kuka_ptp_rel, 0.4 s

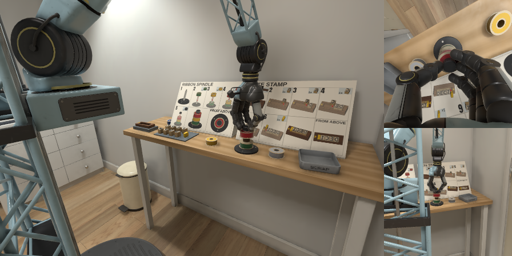R joints 42 42 23 112 -26 32 -77, 620 -237 112, 1 3 -100, 27 96 3, 25, tips 0 -22 175, 30 12 175, 0 27 178, -30 12 175. Torso joints 576. Base. Camera -13 -654 347, 60 74 -31, 76 -65 -6

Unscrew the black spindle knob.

PTP_REL {A1 6.82, A2 3.38, A3 10.04, A4 -1.04, A5 -12.47, A6 5.54, A7 -34.88}
GRIP(10.2)
